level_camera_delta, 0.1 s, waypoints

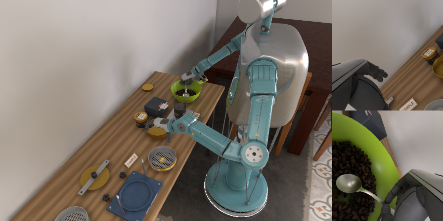R 81 1012 1450, -11 95 30, -99 -10 -5, 0, tips 18 36 106, 19 53 108, 7 44 65. L -83 829 793, -25 95 16, 80 30 -52, 96, tips 15 12 123, 21 -106 124, 4 -106 125. Base. Camera 1076, -4 65 76, 100 6 0

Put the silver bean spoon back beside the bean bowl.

R500500500t501502499i500496498m500500500 L500499499499500499500 B500500500
